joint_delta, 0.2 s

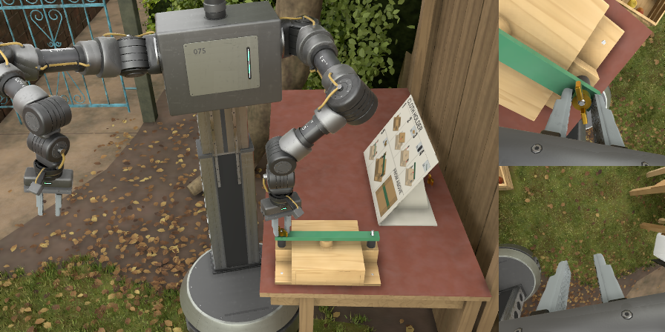R joints 125 62 -134 116 -84 -2 -42, 419 -516 1133, 0 -27 -96, 2 -96 27, 31. L joints 90 7 -130 107 -51 -11 -167, 419 103 924, 0 0 -100, 13 -99 0, 25. Torso joints 894. Base. Camera 1477 -125 1968, -80 11 -59, 17 98 -5

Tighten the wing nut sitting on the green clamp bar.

L502500501501499501501532 B500500500
